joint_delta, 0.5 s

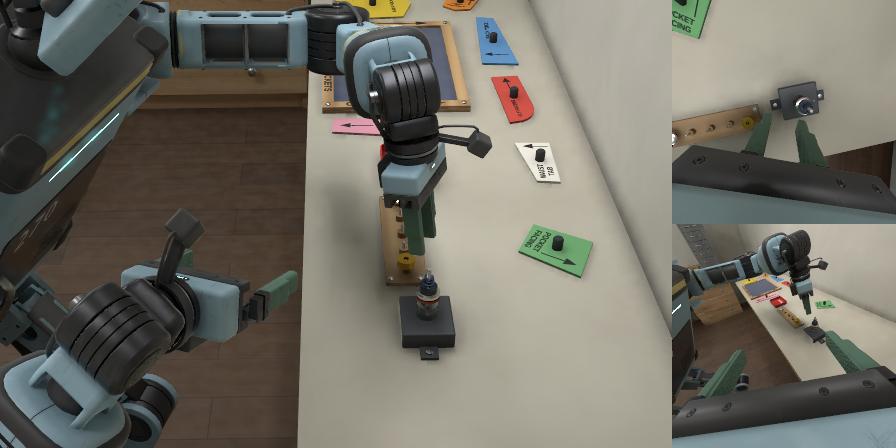R joints 75 44 -7 114 -66 84 -33, 465 -195 270, 9 93 -36, 100 -7 6, 110. L joints 119 26 -75 88 -99 95 55, 590 113 123, 15 -6 -99, -9 -99 5, 34. Torso joints 337. Base. Camera 810 -883 884, -26 77 -59, 95 32 -1

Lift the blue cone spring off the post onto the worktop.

R497500500500499500499500 L460546506588415301220500 T501 B500500500
